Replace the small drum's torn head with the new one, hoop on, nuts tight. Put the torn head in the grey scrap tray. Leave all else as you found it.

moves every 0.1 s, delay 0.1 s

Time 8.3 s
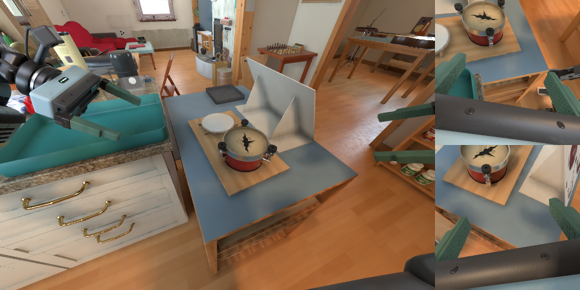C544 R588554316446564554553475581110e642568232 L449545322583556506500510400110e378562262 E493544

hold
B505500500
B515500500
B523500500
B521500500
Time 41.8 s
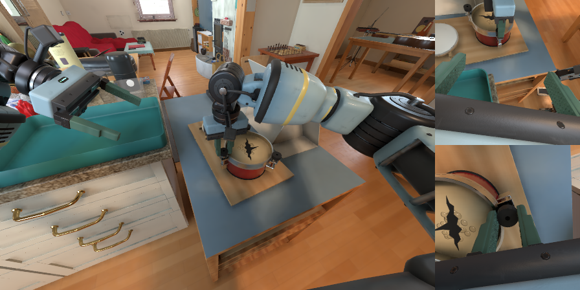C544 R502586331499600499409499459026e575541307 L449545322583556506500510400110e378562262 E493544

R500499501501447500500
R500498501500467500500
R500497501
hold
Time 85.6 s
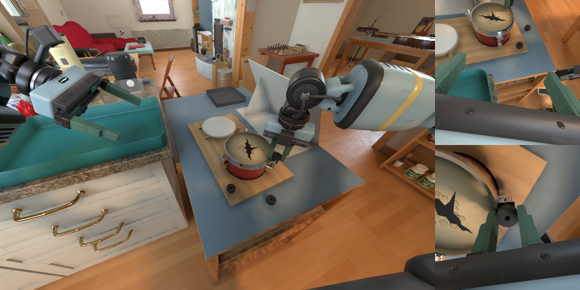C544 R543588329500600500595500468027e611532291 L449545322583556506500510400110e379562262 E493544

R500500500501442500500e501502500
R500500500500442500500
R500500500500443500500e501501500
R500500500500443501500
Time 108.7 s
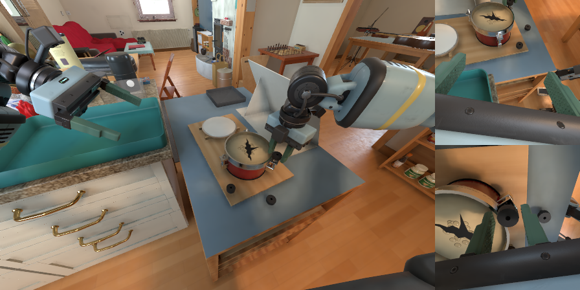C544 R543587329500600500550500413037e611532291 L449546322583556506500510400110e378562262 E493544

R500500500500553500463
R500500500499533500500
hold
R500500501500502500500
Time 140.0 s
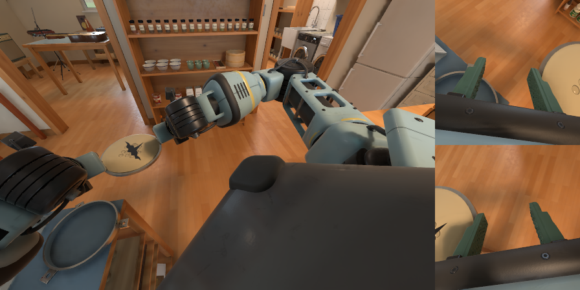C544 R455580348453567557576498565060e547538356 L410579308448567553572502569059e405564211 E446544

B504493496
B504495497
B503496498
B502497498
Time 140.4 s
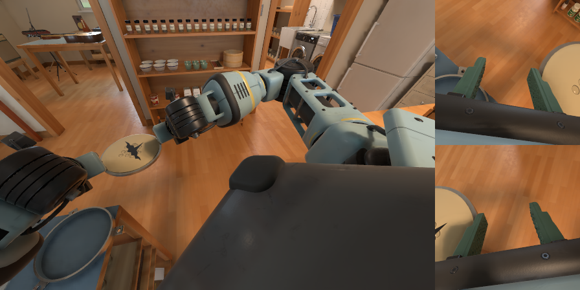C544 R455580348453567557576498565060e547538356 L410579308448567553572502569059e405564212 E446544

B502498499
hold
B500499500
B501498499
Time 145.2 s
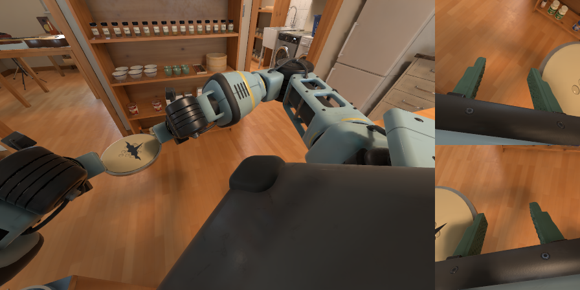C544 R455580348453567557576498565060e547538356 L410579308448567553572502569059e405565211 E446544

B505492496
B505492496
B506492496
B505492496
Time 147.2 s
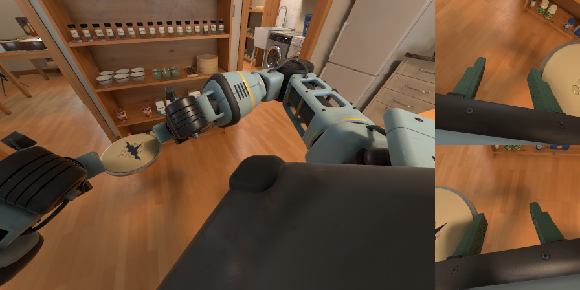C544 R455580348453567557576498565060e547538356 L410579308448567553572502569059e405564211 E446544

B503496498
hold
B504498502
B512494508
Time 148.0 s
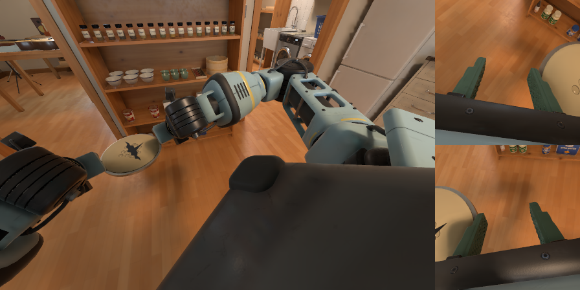C544 R455580348453567557576498565060e547538357 L409579308448567553572502569059e405565212 E446544

B555475538
B556475539
B554476537
B550479534
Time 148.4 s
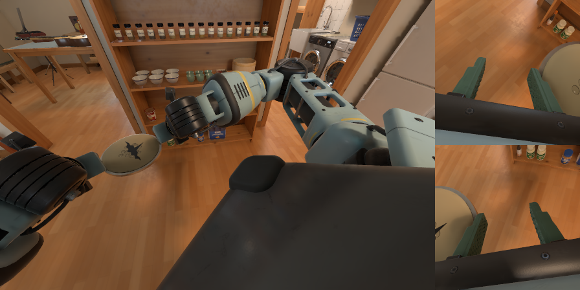C544 R455581348453567557576498565060e551538353 L410579308448567553572502569059e407564210 E446544

B543482529
B533485523
B522489516
B510495508
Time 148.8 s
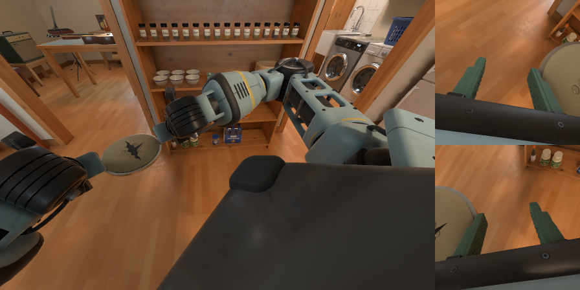C544 R455581348453568557576498565060e549538355 L410579308448567553572501569059e407564211 E446544

hold
B500500500
hold
B502499501
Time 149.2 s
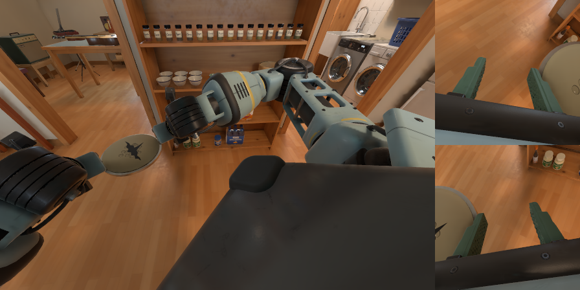C544 R455580348453567557576498565060e547538357 L409579308448567553572501569059e405565213 E446544

B503499502
B504498503
B504498503
B504498503
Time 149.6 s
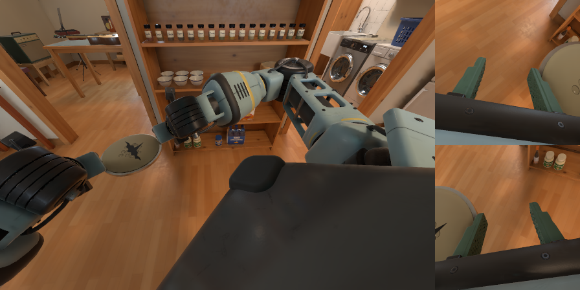C544 R455580348453567557576498565060e547538357 L410579308448567553572501569059e405565212 E446544

B505498503
B505498503
B505497503
B506497504
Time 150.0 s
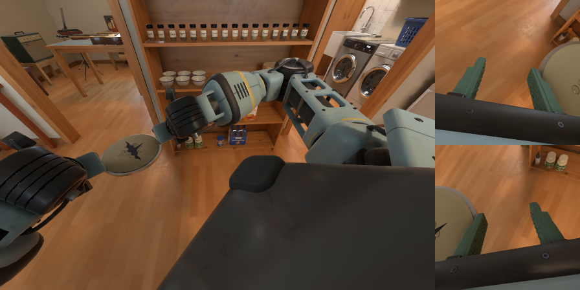C544 R455580348453567557576498565060e548538357 L410579308448567553572501569059e406564212 E446544

B506497505
B507497505
B507497505
B508496505
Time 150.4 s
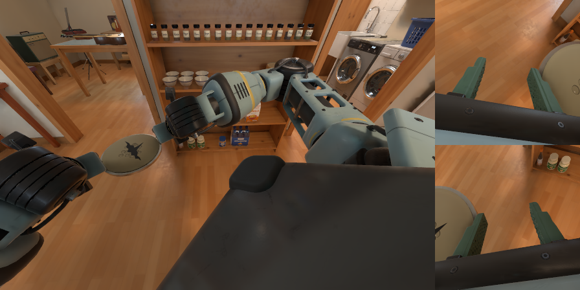C544 R455580348453567557576498565060e548538357 L410579308448567553572502569059e406565212 E446544

B508496505
B508496506
B508496506
B509496506
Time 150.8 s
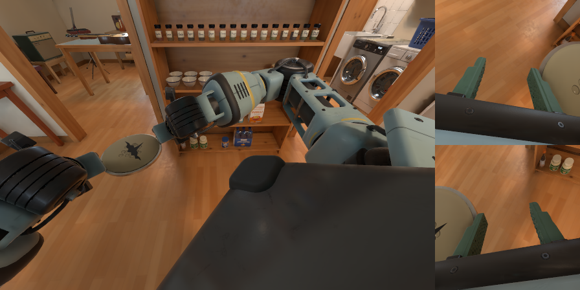C544 R455580348453567557576498565060e548538356 L410579308448567553572502569059e406564212 E446544

B509496506
B509496507
B509495507
B510495507
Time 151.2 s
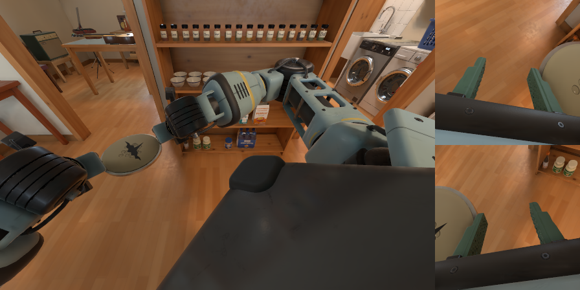C544 R455580348453567557576498565060e548538356 L410579308448567553572502569059e406564212 E446544

B510495506
B510496506
B509496507
B509495507
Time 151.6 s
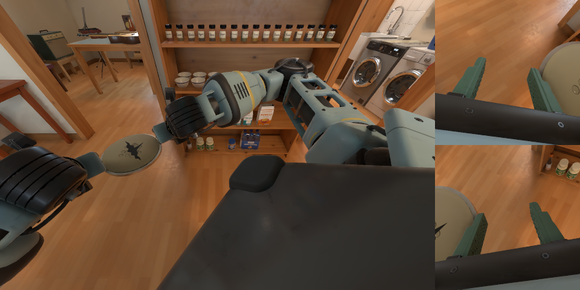C544 R455580348453567557576498565060e547538357 L410579308448567553572502569059e405564212 E446544

B510495507
B510496507
B510496507
B509495506
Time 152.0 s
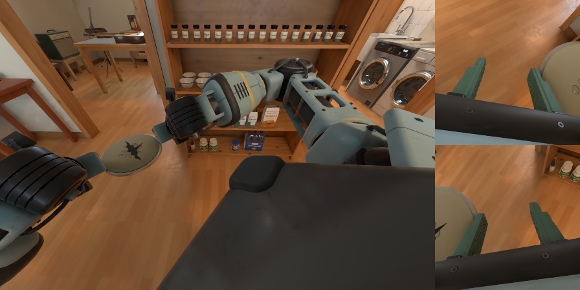C544 R455580348453567557576498565060e548538356 L410579308448567553572502569059e406564212 E446544

B509495506
B509496507
B509496507
B509496506
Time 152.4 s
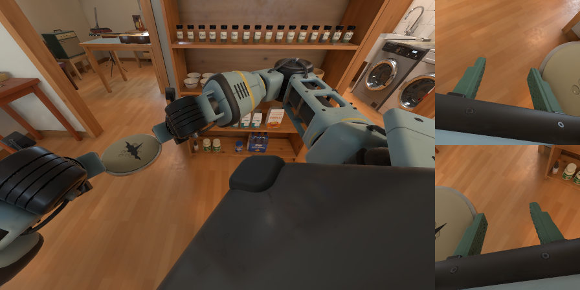C544 R455580348453567557576498565060e548538356 L410579308448567553572502569059e406564212 E446544

B508496505
B508496505
B508496506
B508497506
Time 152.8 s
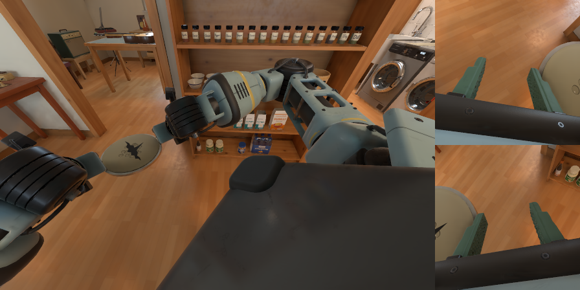C544 R455580348453567557576498565060e548538356 L409579308448567553572502569059e405565212 E446544

B507497505
B507497504
B494505495
B487510489
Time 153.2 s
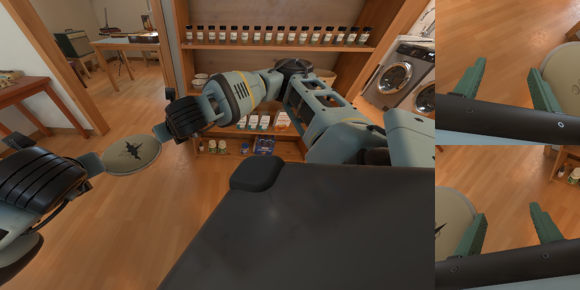C544 R455580348453567557576498565060e547538357 L409579308448567553572502569059e405564212 E446544

hold
hold
hold
hold
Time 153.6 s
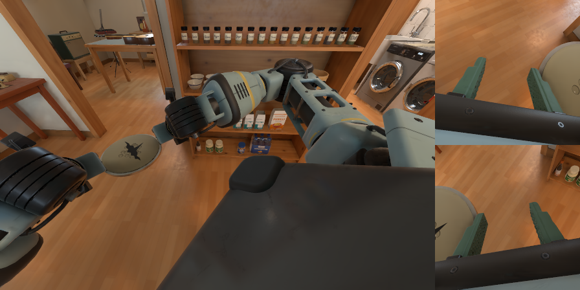C544 R455580348453567557576498565060e547538357 L410579308448567553572501569059e405564212 E446544

hold
hold
hold
hold
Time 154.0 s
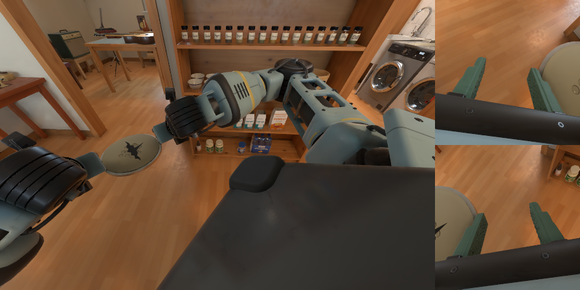C544 R455580348453567557576498565060e547538357 L410579308448567553572502569059e405564212 E446544

hold
hold
hold
hold
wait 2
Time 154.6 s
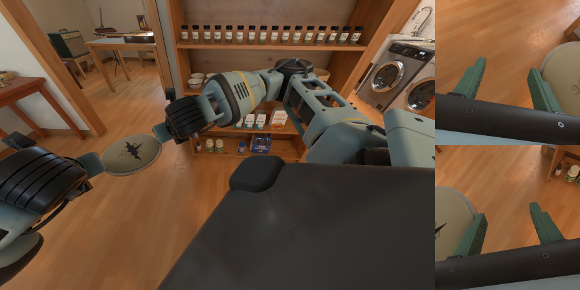C544 R455580348453567557576498565060e547538357 L410579308448567553572502569059e405565212 E446544

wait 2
B498501498
B496502497
B495503497
B496502498
B502499501
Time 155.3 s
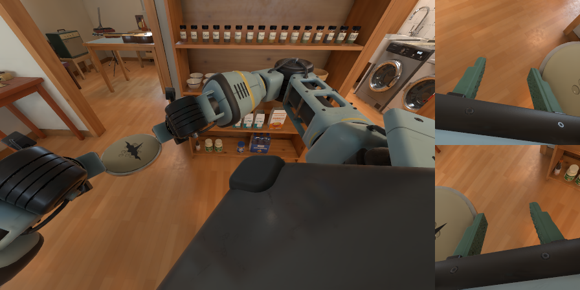C544 R455580348453567557576498565060e547538357 L409579308448567553572502569059e405565212 E446544

hold
hold
hold
hold
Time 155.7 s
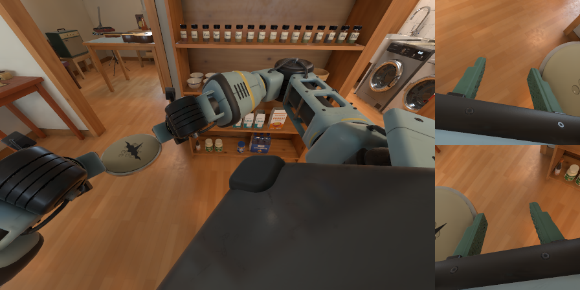C544 R455581348453567557576498565060e548538356 L410579308448567553572502569059e406564212 E446544

hold
hold
hold
hold
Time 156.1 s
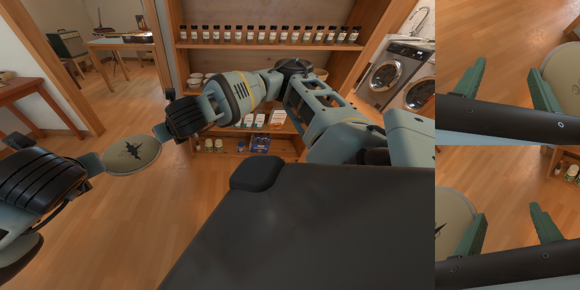C544 R455580348453567557576498565060e547538357 L410579308448567553572502569059e405564212 E446544

hold
hold
E510500
E534500
E567500
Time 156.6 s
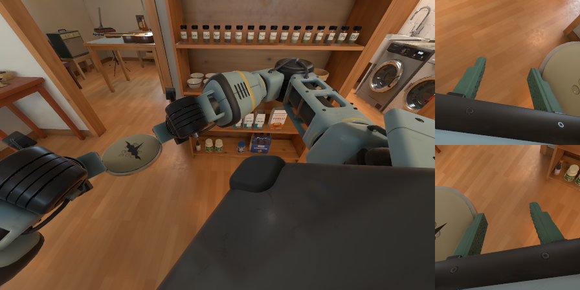C544 R456580348453567557576498565060e548538356 L410579309448567553573502568059e405564213 E446544

E598500
E618500
E624500
E613500
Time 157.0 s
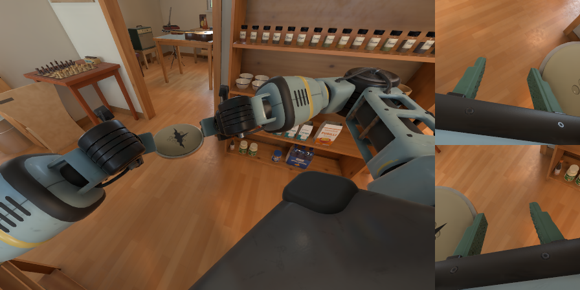C544 R509580355482567572596498527060e596538324 L451579339476567570595502531059e406564254 E471544

E587500
E551500
hold
hold
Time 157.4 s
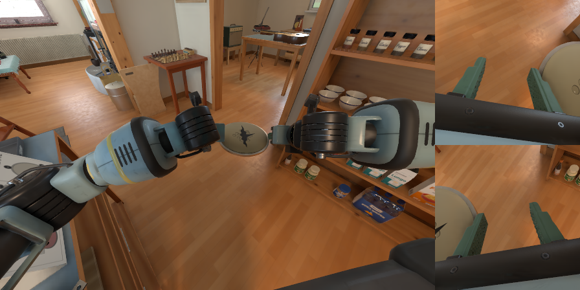C544 R552580343508567574600498491060e623538283 L492579348502567574600502496059e420564285 E492544

hold
hold
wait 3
B500499501
B501498502
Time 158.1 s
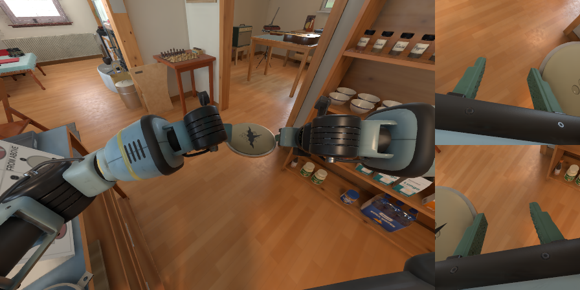C544 R554580342509567573599498489060e624538281 L494579348503567574600502494059e421564286 E492544

B502497503
B503497504
B504496505
B505495506
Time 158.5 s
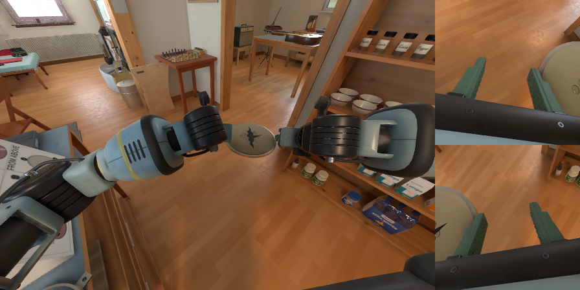C544 R554580342509567573599498489060e624538281 L494579348503567574600502494059e421565286 E492544

B505494507
B506493508
B506493509
B506493509
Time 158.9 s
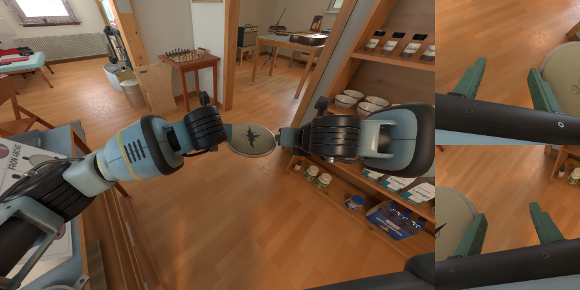C544 R554580342509567573599498489060e624538281 L494579348503567574600502494059e421565286 E492544

B507492509
B507492509
B507492509
B506493509
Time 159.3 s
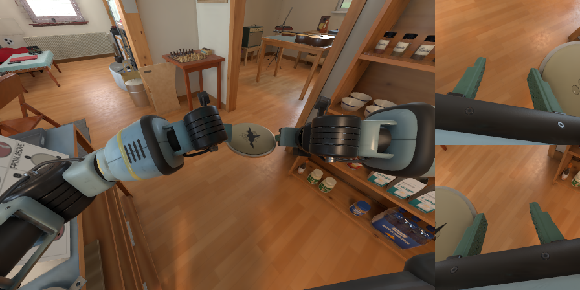C544 R554580342509567573599498489060e623538280 L494579348503567574600502494059e421564285 E492544

B506493509
B506493509
B505494508
B505495507
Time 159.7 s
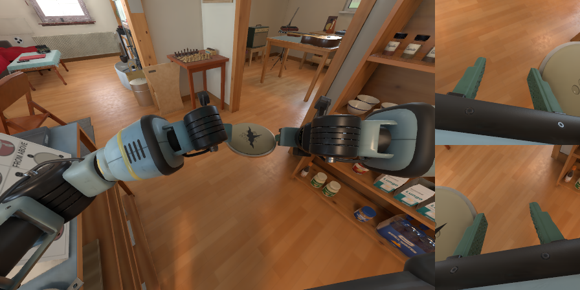C544 R554580342509567573599498489060e624538280 L494579348503567574600502494059e421564286 E492544

B504495506
B504496505
B503497504
B502498502
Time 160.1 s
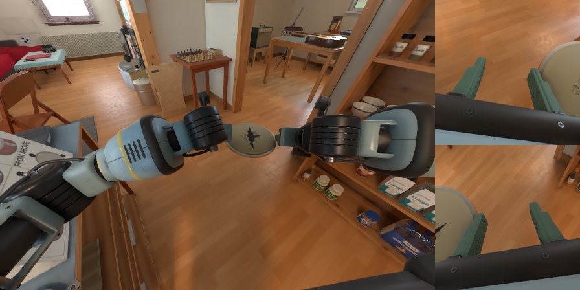C544 R554580342509567573599498489060e623538281 L494579348503567574600502494059e421565286 E492544

hold
B500499501
B501499502
B502498502
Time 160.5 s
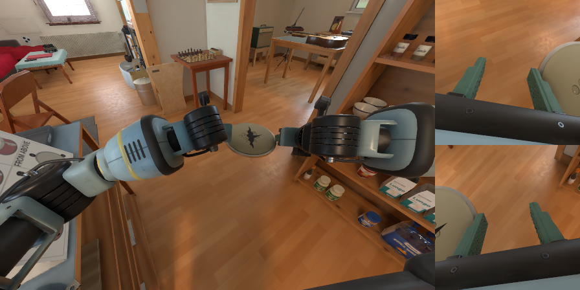C544 R554580342509567573599498489060e624538281 L494579348503567574600502494059e421565286 E492544

B502497503
B503496505
B504495506
B505494506
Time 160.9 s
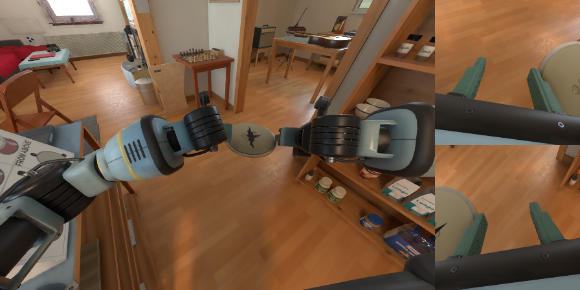C544 R554580342509567574599498489060e624538281 L494579348503567574600502494059e421565286 E492544

B506494507
B506493509
B506493509
B506492509
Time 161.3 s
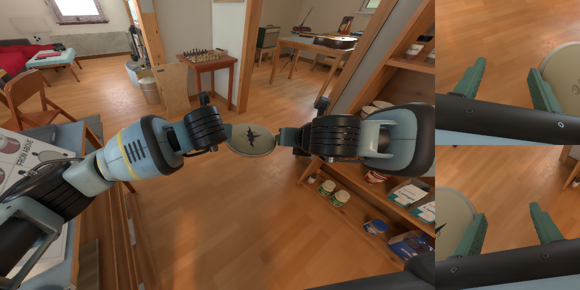C544 R554580342509567573599498489060e624538281 L494579348503567574600502494059e421564286 E492544

B507492509
B507492510
B507493509
B506493509
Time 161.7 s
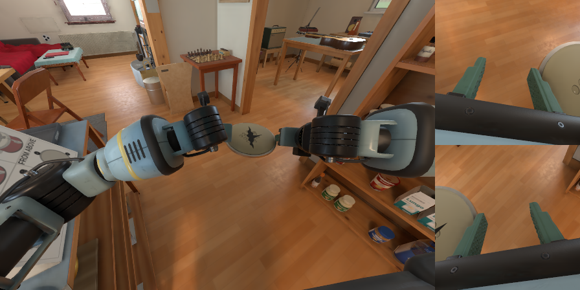C544 R554580342509567573599498489060e624538280 L494579348503567574600502494059e421564285 E492544

B506493508
B505493508
B505494507
B504495506
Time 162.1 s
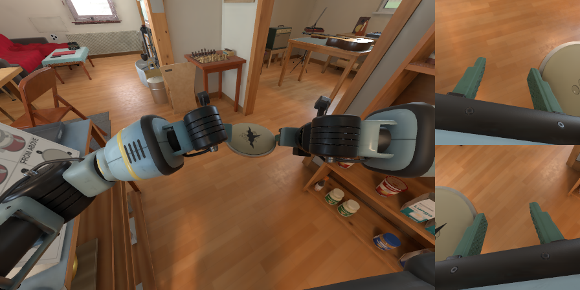C544 R554580342509567573599498489060e623538280 L494579348503567574600502494059e421564286 E492544

B504496505
B503497504
B502498503
hold
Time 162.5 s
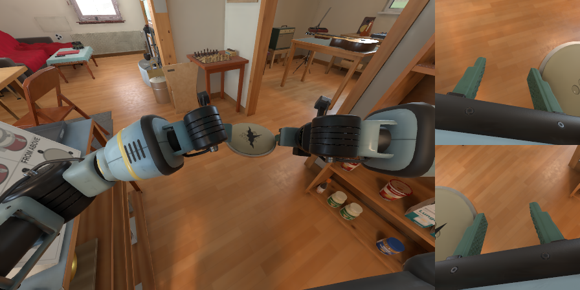C544 R554580342509567573599498489060e624538281 L494579348503567574600502494059e421564286 E492544

hold
B501499501
B502498503
B503497504
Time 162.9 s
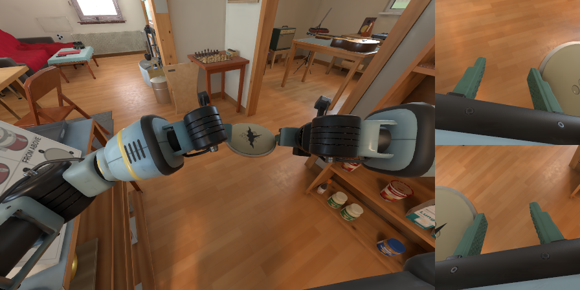C544 R554580342509567574599498489060e624538281 L494579348503567574600501494059e421565286 E492544

B504496505
B504495506
B505494507
B505493508
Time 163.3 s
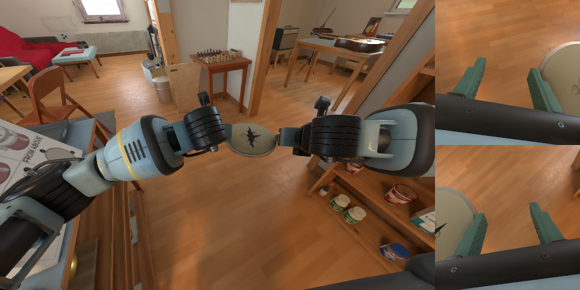C544 R554580342509567573599498489060e624538280 L494579348503567574600502494059e421564286 E492544

B506493508
B507493509
B507492509
B506492509
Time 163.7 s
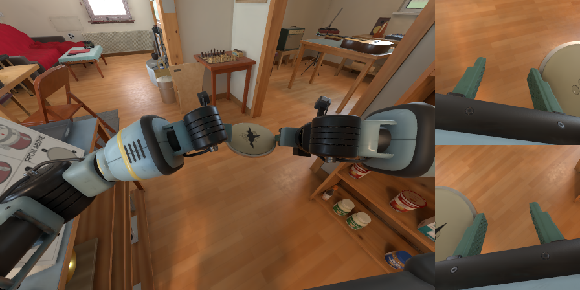C544 R554580342509567573599498489060e624538280 L494579348503567574600501494059e421565286 E492544

B506492509
B506493509
B506493508
B506494508
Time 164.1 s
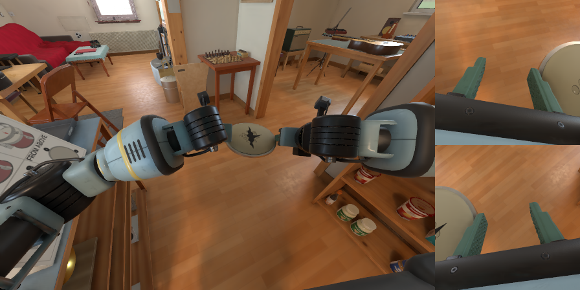C544 R554580342509567573599498489060e624538280 L494579348503567574600502494059e421565286 E492544

B505495507
B504495506
B503496504
B502497503
